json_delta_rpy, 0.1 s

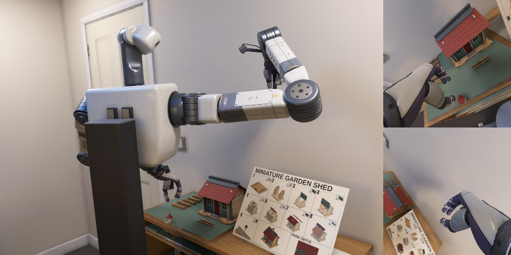R 362 -423 589, 0 0 -100, 100 0 0, 14, tips 15 32 124, 23 61 126, 6 61 125, -10 40 66, -21 39 59. L 332 31 128, 1 -1 -100, -91 41 -1, 40, tips 14 -19 124, 24 -74 125, 6 -74 125, -10 -40 66, -22 -39 59. Base. Camera -943 -630 668, 91 39 -15, 38 -92 -7

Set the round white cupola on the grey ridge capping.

{"left": {"position": {"x": -1.6, "y": 4.2, "z": -13.5}}}
